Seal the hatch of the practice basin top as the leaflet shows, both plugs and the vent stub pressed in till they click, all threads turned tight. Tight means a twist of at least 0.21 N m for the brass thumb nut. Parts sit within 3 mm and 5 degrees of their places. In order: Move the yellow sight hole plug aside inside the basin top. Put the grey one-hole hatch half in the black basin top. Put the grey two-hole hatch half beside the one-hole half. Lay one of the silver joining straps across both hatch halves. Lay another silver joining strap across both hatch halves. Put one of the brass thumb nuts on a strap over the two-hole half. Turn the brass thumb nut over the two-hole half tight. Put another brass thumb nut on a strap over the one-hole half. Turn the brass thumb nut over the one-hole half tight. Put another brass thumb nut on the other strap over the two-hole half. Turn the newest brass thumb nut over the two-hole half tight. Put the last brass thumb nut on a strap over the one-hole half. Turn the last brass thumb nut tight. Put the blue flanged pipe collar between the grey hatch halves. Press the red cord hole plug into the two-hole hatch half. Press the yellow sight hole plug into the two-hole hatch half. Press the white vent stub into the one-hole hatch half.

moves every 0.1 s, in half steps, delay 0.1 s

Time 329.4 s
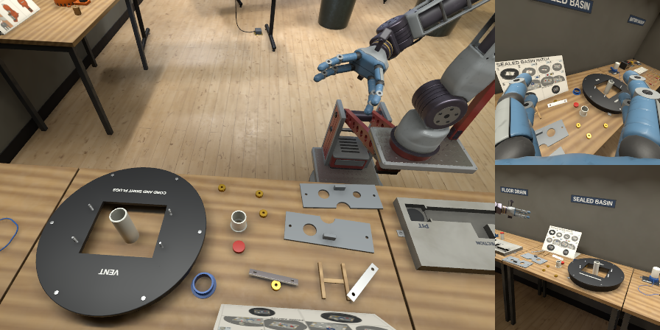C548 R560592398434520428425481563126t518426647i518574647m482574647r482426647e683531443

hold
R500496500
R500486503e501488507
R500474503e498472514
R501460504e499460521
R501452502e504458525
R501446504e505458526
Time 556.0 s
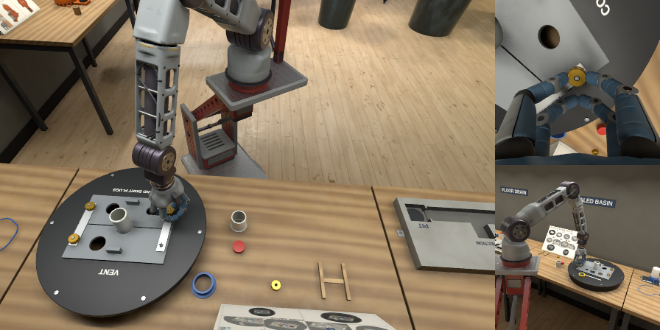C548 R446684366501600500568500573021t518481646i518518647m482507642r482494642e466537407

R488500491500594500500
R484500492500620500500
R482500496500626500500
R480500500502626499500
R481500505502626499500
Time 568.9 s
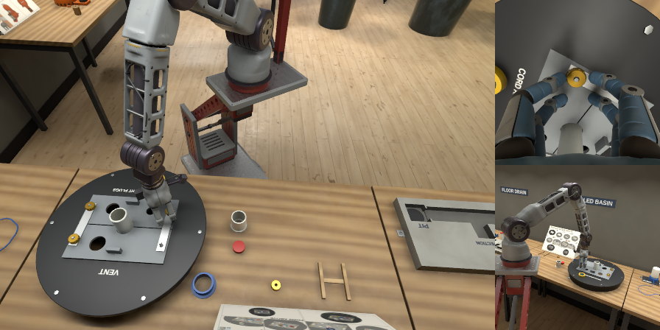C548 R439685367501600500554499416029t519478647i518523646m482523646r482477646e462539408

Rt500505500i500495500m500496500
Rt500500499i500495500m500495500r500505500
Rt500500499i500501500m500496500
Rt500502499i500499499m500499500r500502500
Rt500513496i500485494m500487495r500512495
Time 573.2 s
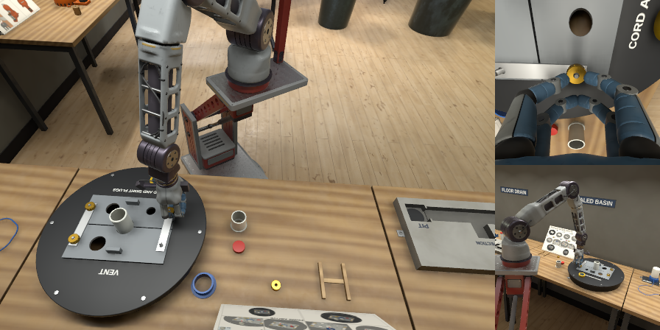C548 R448685370501600501501499600019t517482646i518517646m482505642r482495642e466537407

Ri498467482
Rt501520492i499474488m500484492r500516492
Rt501507498i500491497m500494498r500506498
Rt500499500i500500501m500500499r500499500
Ri500501500m500500499
R494500499t500500499m500500499
Rt500500499i500500499m500501499r500500499
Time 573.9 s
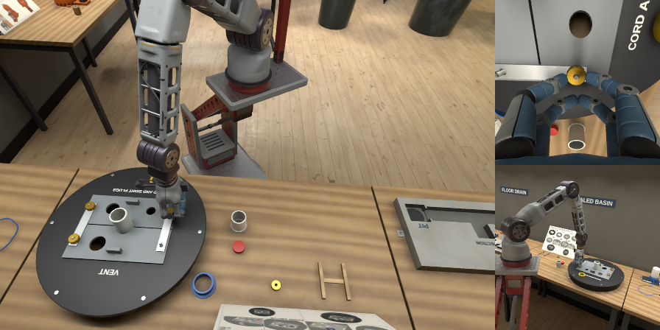C548 R448685370501600500501500600024t516479647i518519647m482507642r482493642e466536407

Rt500499499i500502499m500502500r500498500
Rt501496500i500505500m500509502r500491502
Rt502495500i500506500m500512503r500487503
Rt502496500i500503500m500513503r500487503
Rt501500500i500501500m500509503r500491503
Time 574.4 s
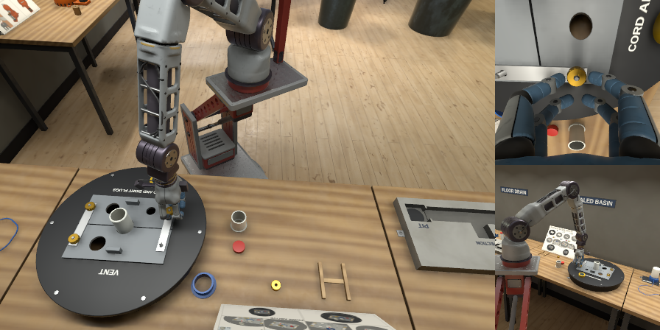C548 R448685370500600500501500600035t518474646i518524646m482518644r482482645e466536407

Rt500502500m500506502r500495502
Rr500497501
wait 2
R502488499
R504476499498498501500
R513460495492490503500
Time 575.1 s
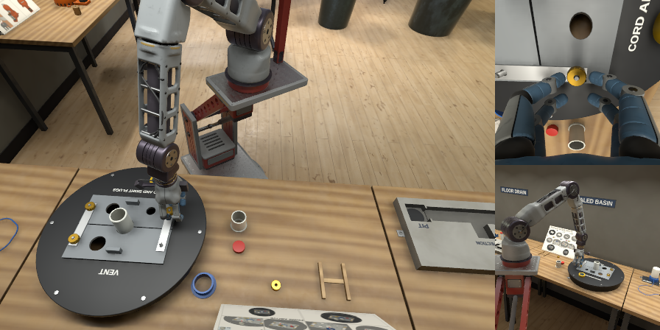C548 R448683369500600500501500600032t518476646i518524646m482523646r482476646e467535408

R526454485487478505500t500498500i500502500m500503500r500498500
R547458476479464512500
R565470467472452517500r500498500
R582488459466444519500
R590506453463440521500
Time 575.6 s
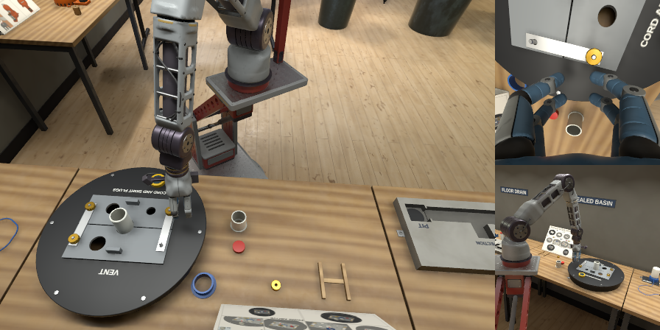C548 R458674363493598482472515595036t518474646i518526646m482526646r482475646e478526411

R595522449461438525500
R599528448461440525500
R599530448460440526500
R599530448460442526500
R599532445465444527500
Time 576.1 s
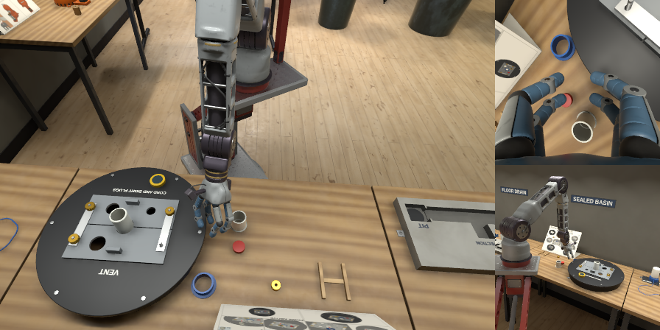C548 R482679349491584447424529558036t518474646i518526646m482526646r482474646e493535400

R598532444472446529500
R600532442479446529500
R601532441488448530500
R598530441494450528500
R592528446495454526500
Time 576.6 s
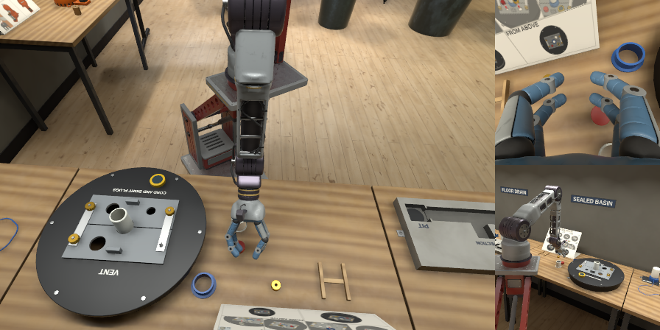C548 R508687333501572431401512512036t518474646i518526646m482526646r482474646e509548392

R575522457497462522500
R558516467498472517500
R531510481499484508500
R511504491500494503500
hold
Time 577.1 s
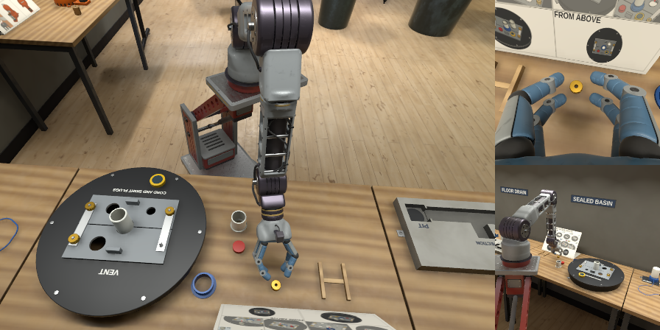C548 R523691324508572431401497486036t518474646i518526646m482526646r482474646e516554390

hold
R500502500511500501500
R499504498525500503500
R501506494538500506500
R501510494546500507500
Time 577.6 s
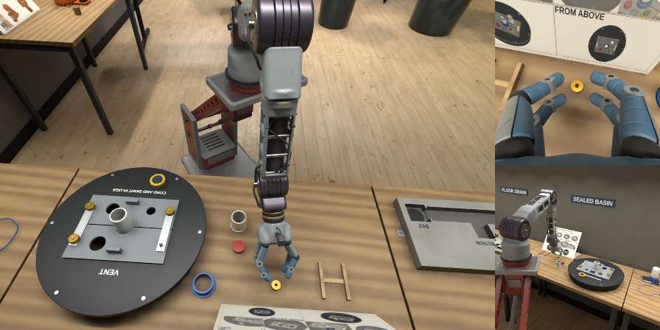C548 R523692324507579439401498486036t518474646i518526646m482526646r482474646e515551391

R502512496553500507500
R501510494556500507500
R501510494555500508500
R502514496551500506500
R500518497542500505500
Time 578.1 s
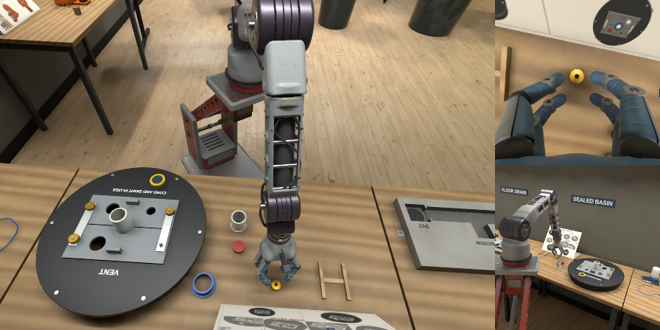C548 R523695323502598480401499485036t518474646i518526646m482526646r482474646e516556389

R499524498534500504500
R500528500520500502500
R500530500
R500522500
R499514498
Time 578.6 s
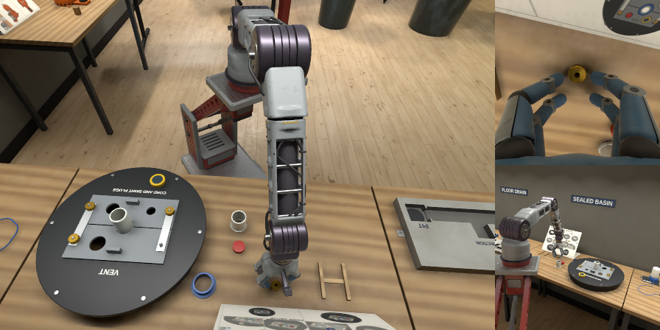C548 R523702324500600500401500485036t518474646i518526646m482526646r482474646e516567385

R500508500
hold
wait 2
Rt500503500i500497500m500497500r500503500
Rt500506500i500494500m500493500r500505500
Rt500506500m500494500
